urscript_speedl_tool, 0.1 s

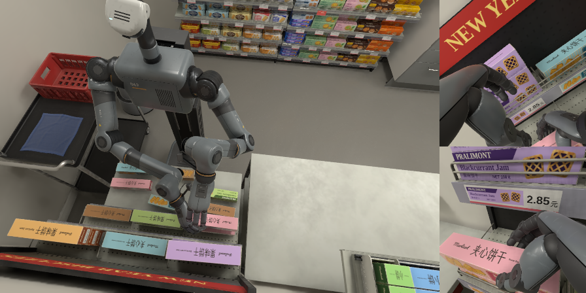R -66 959 125, 65 76 -1, -4 2 -100, 46, tips 18 13 124, 26 75 125, 6 76 125, -15 76 121. L -77 754 139, -9 99 -14, 14 15 98, 66, tips 17 -6 124, 27 -88 125, 6 -88 125, -16 -88 121. Base. Camera 1254, 1 89 45, 100 -1 0

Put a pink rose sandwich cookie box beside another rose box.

speedl(in_tool([0.000, 0.000, 0.000, 0.00, 0.00, 0.00]), a=5) # right
rq_move(173) # right
set_thumb([0.000, 0.000, 0.000]) # right
set_index([0.000, 0.000, 0.000]) # right
set_middle([0.000, 0.000, 0.000]) # right
set_ring([0.000, 0.000, 0.000]) # right
speedl(in_tool([-0.191, 0.041, -0.038, -0.05, 0.06, 0.07]), a=5) # left
rq_move(80) # left
set_thumb([0.000, 0.000, 0.000]) # left
set_index([0.000, 0.000, 0.000]) # left
set_middle([0.000, 0.000, 0.000]) # left
set_ring([0.000, 0.000, 0.000]) # left
set_base([0.000, 0.000, 0.00])
